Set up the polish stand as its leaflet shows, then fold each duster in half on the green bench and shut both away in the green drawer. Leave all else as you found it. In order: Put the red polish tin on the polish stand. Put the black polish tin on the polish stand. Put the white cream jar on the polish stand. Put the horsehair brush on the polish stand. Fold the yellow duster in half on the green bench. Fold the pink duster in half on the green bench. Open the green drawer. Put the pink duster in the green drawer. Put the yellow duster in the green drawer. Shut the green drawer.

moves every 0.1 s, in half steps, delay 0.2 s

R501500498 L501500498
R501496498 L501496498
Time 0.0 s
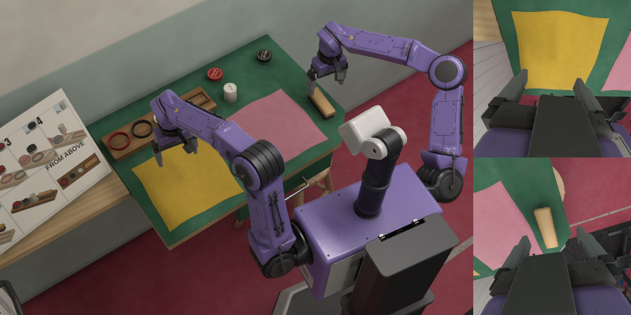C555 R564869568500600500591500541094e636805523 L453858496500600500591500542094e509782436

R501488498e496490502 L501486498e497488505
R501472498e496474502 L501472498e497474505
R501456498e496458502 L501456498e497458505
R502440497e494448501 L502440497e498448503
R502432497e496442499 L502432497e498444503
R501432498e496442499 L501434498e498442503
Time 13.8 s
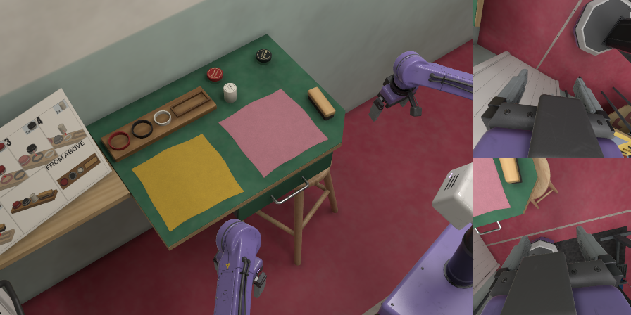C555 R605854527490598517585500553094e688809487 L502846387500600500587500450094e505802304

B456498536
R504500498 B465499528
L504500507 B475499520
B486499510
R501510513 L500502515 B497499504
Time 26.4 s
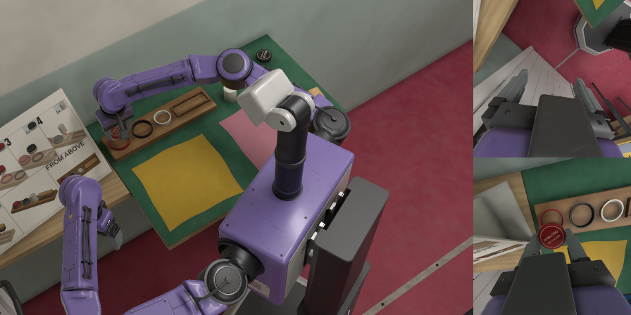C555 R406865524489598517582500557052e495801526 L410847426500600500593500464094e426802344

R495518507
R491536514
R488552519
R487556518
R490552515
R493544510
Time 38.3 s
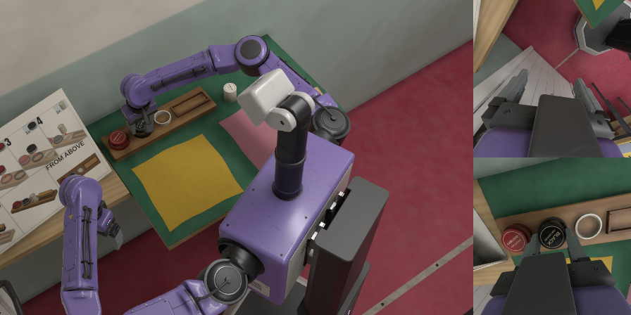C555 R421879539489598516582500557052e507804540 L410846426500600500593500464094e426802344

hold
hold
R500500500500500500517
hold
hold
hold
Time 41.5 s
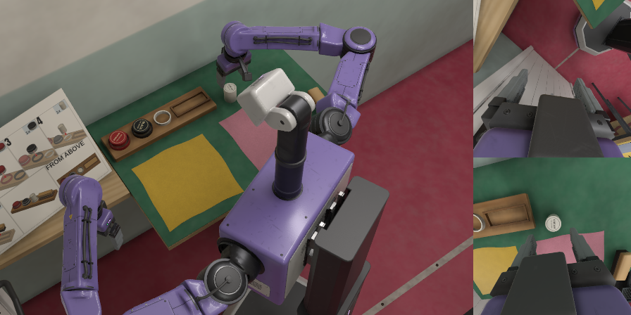C555 R491862572489598516582500557069e580809552 L410847426500600500593500464094e426802344

hold
R499520501
R499542501
R498562504
R497572506
R497572508
R494566508
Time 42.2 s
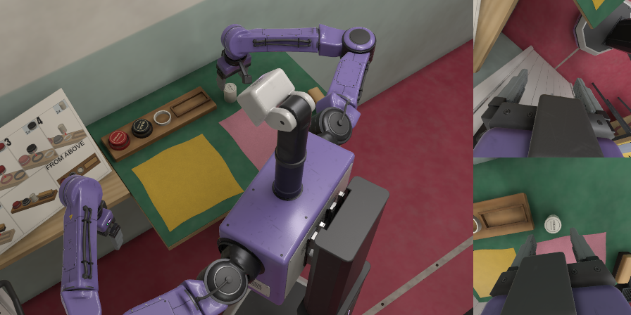C555 R490868572489598516582500557069e579810553 L410846426500600500593500464094e426802344

R494560508
R495550507
R497536506
hold
hold
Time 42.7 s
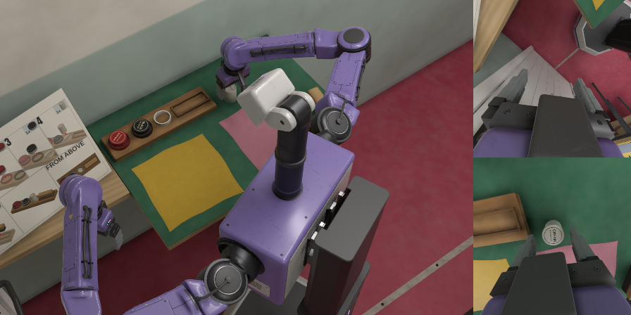C555 R489880574489598516582500557069e577810553 L410847426500600500593500464094e426802344

R500502500500498500460
R500500500500500500460
R500500500499500501460
R500500500499500501460
hold
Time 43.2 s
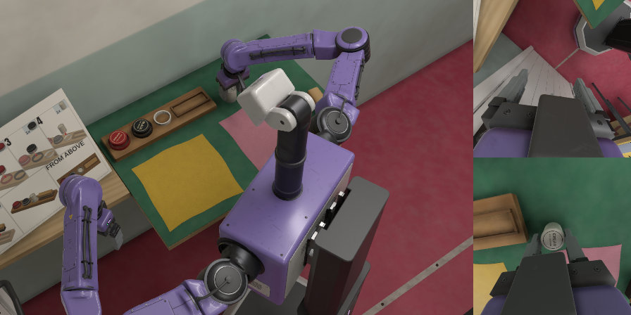C555 R489881574489598516582500557041e577811554 L410846426500600500593500464094e426802344

hold
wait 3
R499478499
R499454499
R494416497
R488392492
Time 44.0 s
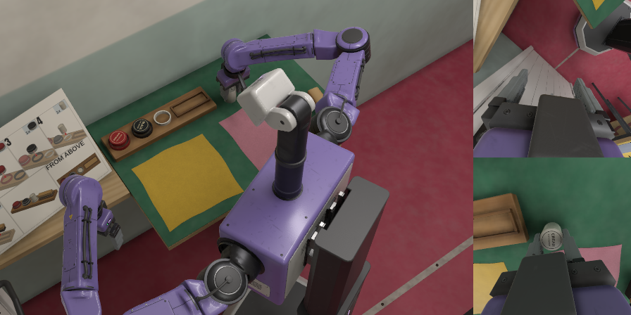C555 R489880574489598516582500557041e577810553 L410847426500600500593500464094e426802344

R463384480e471474507
R435394465501500499500
R404424450
R382454438
R371478431
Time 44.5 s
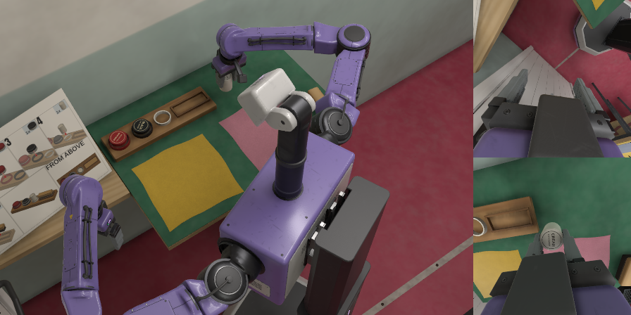C555 R483862571489598516582500557041e571805555 L410846426500600500593500464094e426802344

R367492427
R367500427e363464491
R367506427e363476482
R370512430e368486475
R378516433e375490468
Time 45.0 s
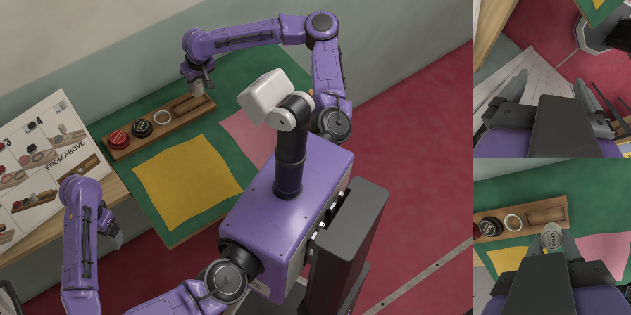C555 R459858558490598516582499557041e546796555 L410847426500600500593500464094e426802344

R397518442e395498469
R421516456
R450510473
hold
hold
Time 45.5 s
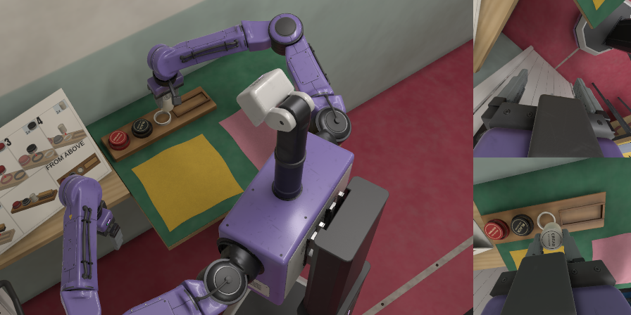C555 R439861547490598516582499557041e526795549 L409847426500600500593500464094e426802344

R497500500501500501500
R500500500
hold
hold
R500518508
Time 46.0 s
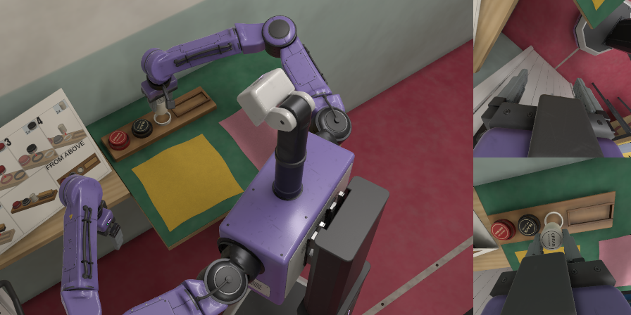C555 R437861546489598517582500557041e525795549 L410847426500600500593500464094e426802344

R499536514
R498554518
R497558517
R497552514e493528504
R498544507e496526504
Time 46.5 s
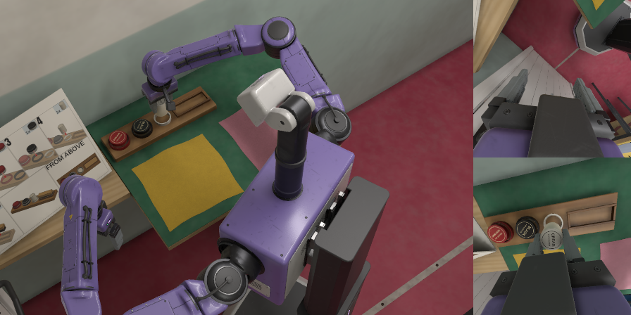C555 R436867548489598517582500557041e524797549 L410847426500600500593500464094e426802344

R500538503
R501534501
R500524500
R500514500
hold
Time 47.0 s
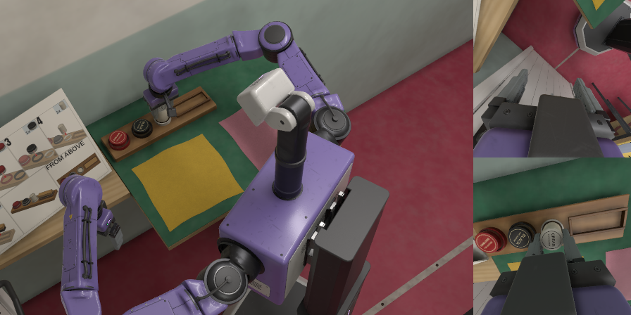C555 R436875549489598517582500557041e523801550 L410847426500600500593500464094e426802344

hold
hold
R500500500500500500516
hold
hold
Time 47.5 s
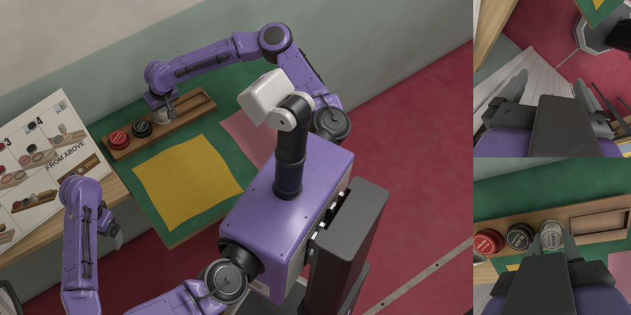C555 R436876549489598517582500557041e523802550 L410847426500600500593500464094e426802344

hold
R500488500
R500466500
R510436502
R525406504e535462506
R558402506499502499500e563462515
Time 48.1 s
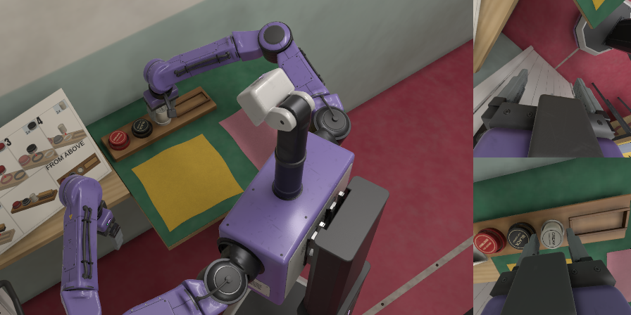C555 R436872549489598517582500557057e524800550 L409847426500600500593500464094e426802344

R594422511494504497500e594474525
R627454513493504495503e621488530
R647480517493504495500e639504529
R655496514493504495500e646520522
R658504514493506495500e652534514
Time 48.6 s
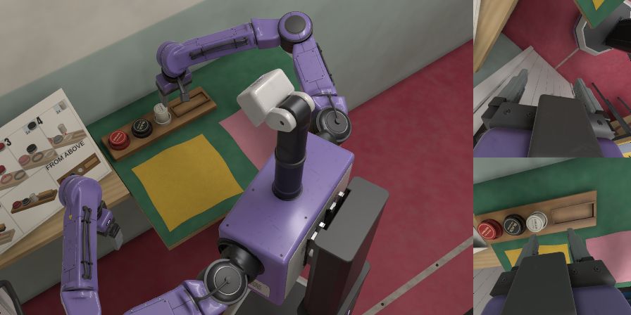C555 R453859551490598515583500555060e541795554 L410847426500600500593500464094e426802344

R658508514492506494500
R658508514
R659510516492504494500
R659508516492504494500
R661510515492504494503
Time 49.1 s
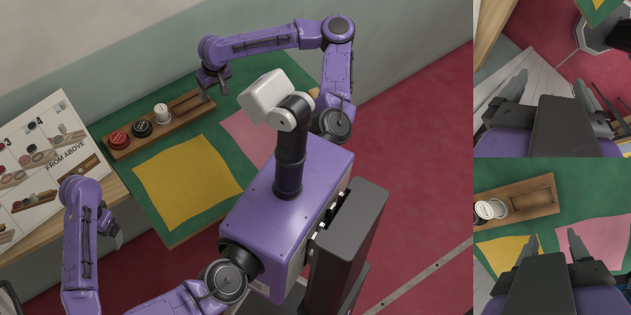C555 R482860555492599511585501553060e571803555 L410847426500600500593500464094e426802344

R658508514493504493500
R658510514493504493500
R658510514493506493500
R659512516
R659514516495506494500
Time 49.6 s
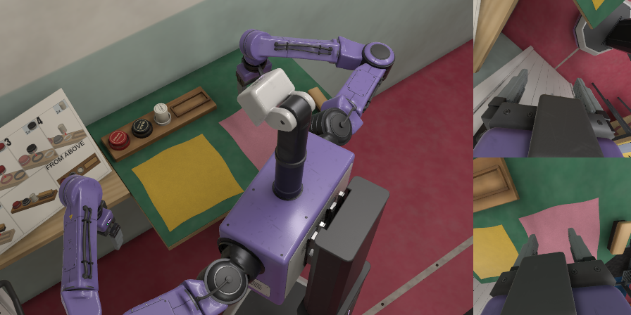C555 R512861558495600507586501550063e597822543 L410847426500600500593500464094e426802344

R661516517495504494500
R661516517493506493500
R659516516493504493503
R655518514493506493500e556514390
R638516514495504494500e547494404
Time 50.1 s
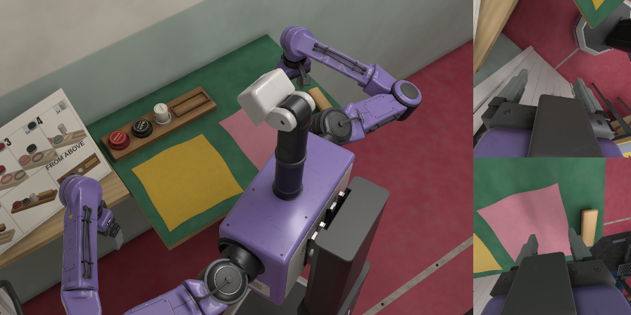C555 R542864561497600503588501548063e613836521 L410846426500600500593500464094e426802344

R613512510495504494500e538482426
R580508507
R548504505
hold
hold
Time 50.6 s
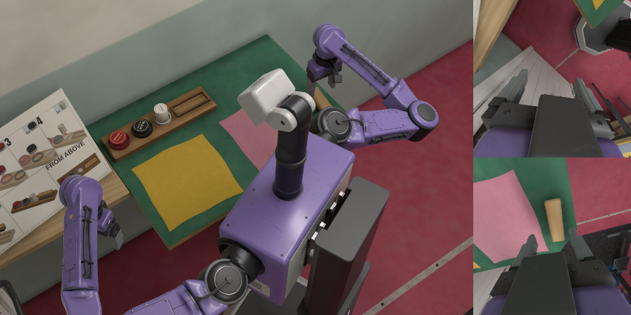C555 R562866563499600500589501546066e619836507 L410846426500600500593500464094e426802344

hold
hold
hold
R500518497e502502493
R500536494500502500500e502508485
R500556492e501516477
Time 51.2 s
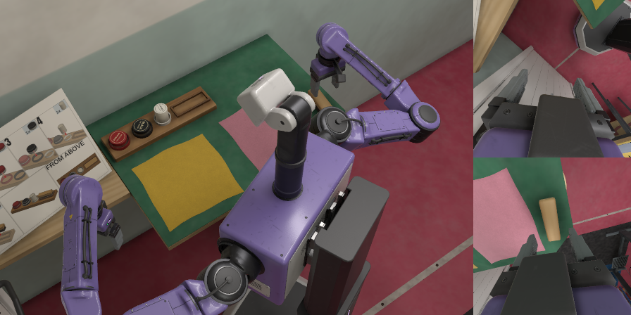C555 R563866563500600500589500546066e620836506 L410846426500600500593500464094e426802344

R500566492e501518475
R499566493e502514476
R500562494e501514480
R500554497e502506485
R501546499e503500489
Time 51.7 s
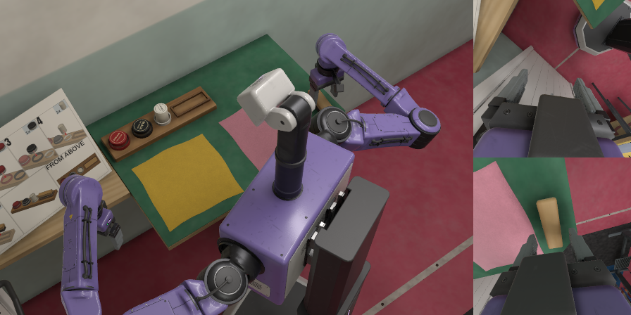C555 R563878562500600500589500545066e620838502 L410846426500600500593500464094e426802344

R500532500e506494492
R500518500
hold
R500502500500502500460
R500500500500502500460
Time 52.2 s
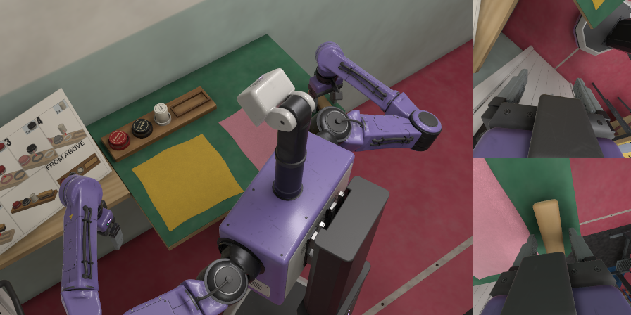C555 R563884562500600500589500545066e620838501 L410847426500600500593500464094e426802344

R500500500500502500460
R500500500500500500490
R500500500500500500490
R500500500500500500490
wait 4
R500480500500498500500
R500454500500494500500
R496418501500490500500
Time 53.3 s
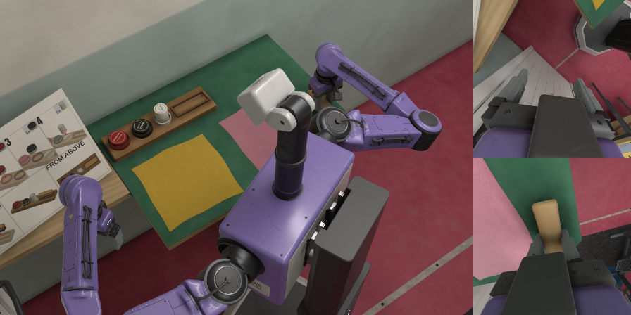C555 R563884562500600500590500544037e620837501 L410847426500600500593500464094e426802344

R489394500500484500500e506448530
R472390502500476500500
R452404504500468500500
R435428506500460500500
R422452507500454500500
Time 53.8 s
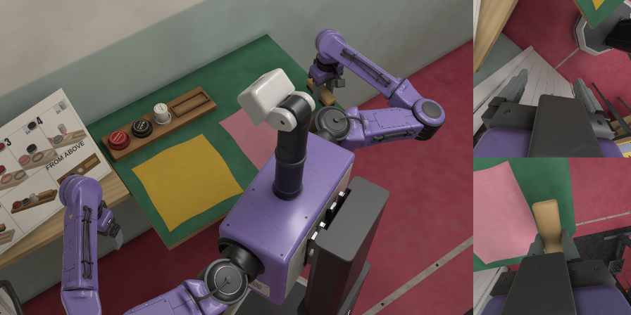C555 R560866562500600500584500554037e621828507 L410846426500600500593500464094e426802344

R412472508500450500500
R405486509500448500500
R398494510500448500500
R395498510501448501500
R393500512501448501500
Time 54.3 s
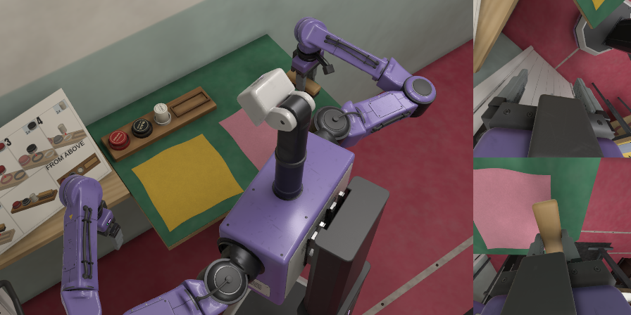C555 R544860564501600500563500578037e615823523 L410846426500600500593500464094e426802344

R393500512501450501500
R395498510501450501500
R395498510500448500500
R395498510501448501500
R392500510501448501500
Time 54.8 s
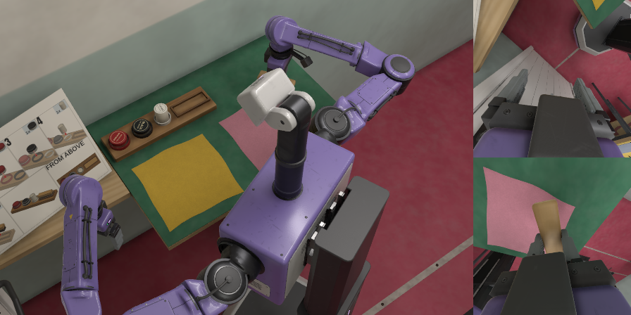C555 R524860566501600500534500594037e602819539 L410846426500600500593500464094e426802344

R392500510501448501500
R392500510500448503500
R393502512500448503500
R393504512501448501500
R393508512501448501500
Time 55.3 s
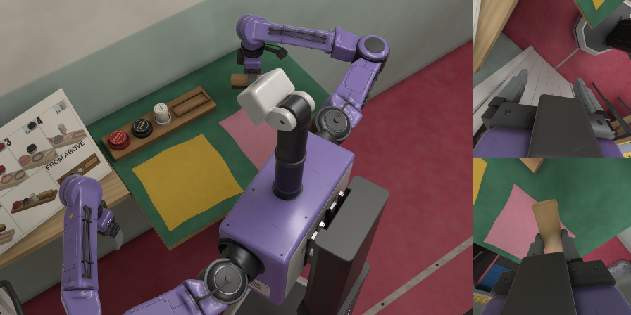C555 R504860568500600500500500600037e585813550 L410847426500600500593500464094e426802344

R395510510501448501500
R395510510501448501500
R396512512501450501500
R399514512501450501500
R403514511501454501500
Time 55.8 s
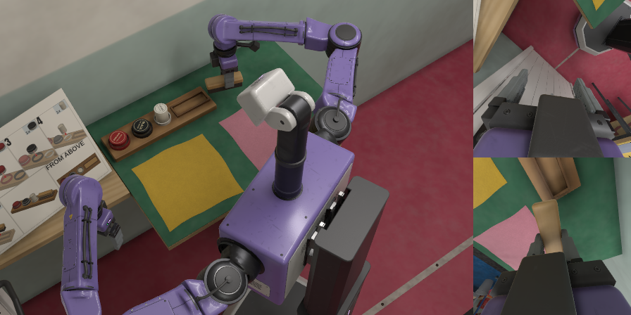C555 R484862570501600500466500594037e566807556 L410847426500600500593500464094e426802344

R419512510501460501500
R439510508501470501500
R463506504
R481504504500490503500
hold
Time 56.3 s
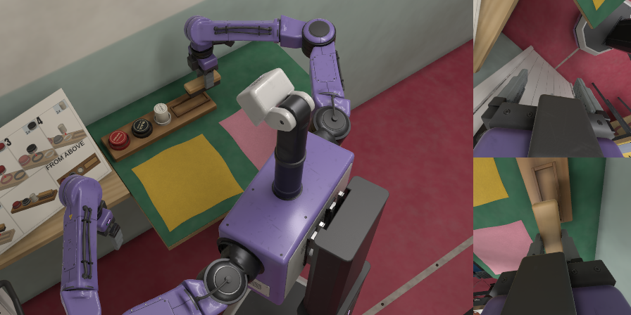C555 R469864571501600500444500583037e551806557 L409847426500600500593500464094e426802344

hold
R500498500500500500500
hold
hold
R500500500
hold
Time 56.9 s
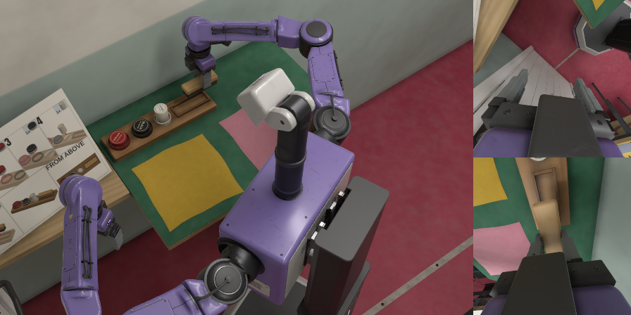C555 R468864571500600500443500582037e551806557 L410847426500600500593500464094e426802344

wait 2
R490506493493500498500
R478512485486500497500
R460522474476498495500
R449528468472498493500e432514492
R453534470475498493500e432520492
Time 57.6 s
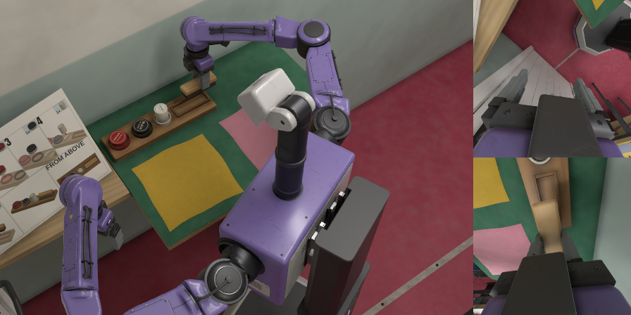C555 R465866570501600495443505582037e547806557 L410846426500600500593500464094e426802344

R465534477480500496500
R479534486
R492532494
R497528497
R500522500
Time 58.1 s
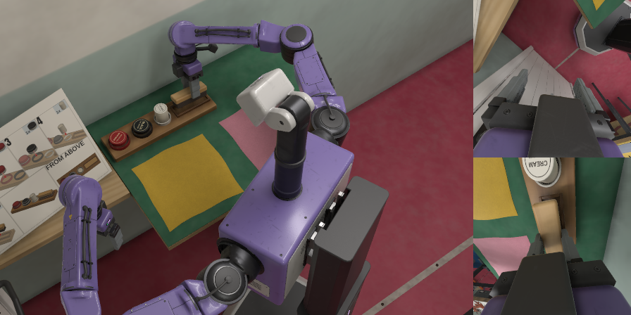C555 R459872566504598482443517580037e538809555 L410846426500600500593500464094e426802344

R504514504
R508508506501500499500
R507506505505500493500
R503506503509500489500
R497506503509500489500
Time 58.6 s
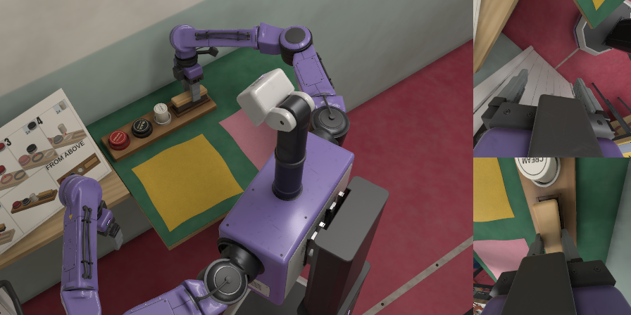C555 R460876566505598482443517580037e538810556 L410847426500600500593500464094e426802344

R494506505510500493500
R496506504517500506500
R500506500525498515500
R503508494525498518500
R505510493519498515500
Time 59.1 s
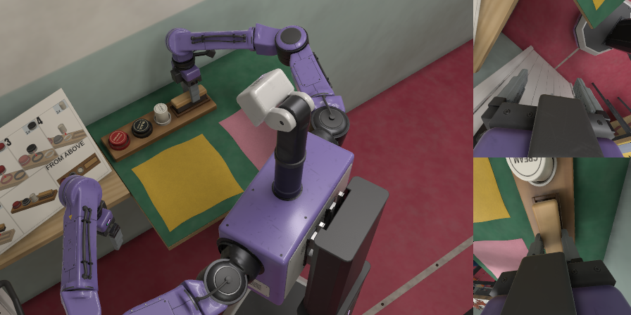C555 R459877567506599491443511582037e537810555 L409847426500600500593500464094e426802344

hold
hold
hold
hold
hold
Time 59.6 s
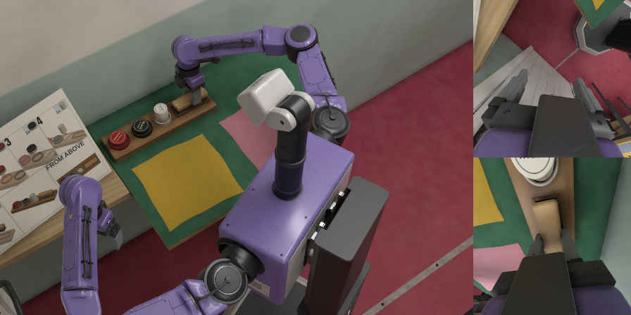C555 R459878566500600500442500582037e542810556 L410847426500600500593500464094e426802344

R499500499500500500523
hold
hold
R500500500
R500490500
R503474500e506494500
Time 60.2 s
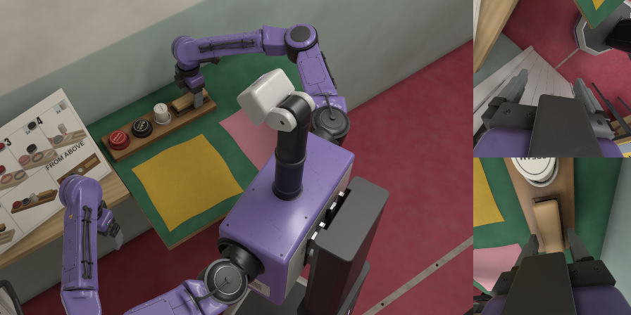C555 R459878566500600500442500582060e541810556 L410847426500600500593500464094e426802344

R500448500e503488500
R500424500e507478499
R500416500e504476499
R500424500
R501444499
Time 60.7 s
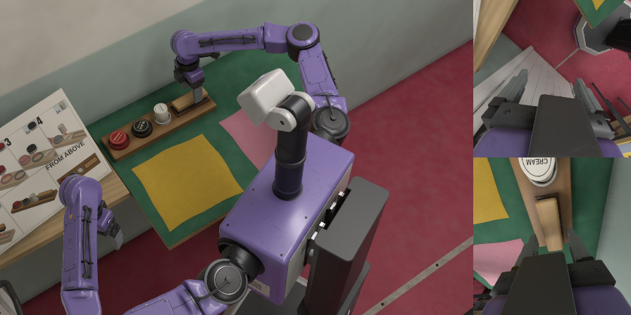C555 R459869566500600500442500582060e542807556 L410846426500600500593500464094e426802344

R500466500
hold
R500494500
hold
hold
